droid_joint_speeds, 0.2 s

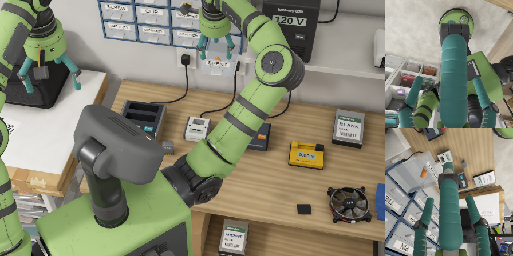R joints 1 128 3 88 -57 89 -55, 392 -493 505, 9 -10 -99, -81 57 -13, 67. L joints 154 -5 -109 49 154 -115 58, 347 -38 681, 0 0 -100, 0 -100 0, 102. Torso joints 825. Camera -547 178 1529, 55 -34 -76, -55 -83 -2

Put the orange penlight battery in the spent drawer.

done
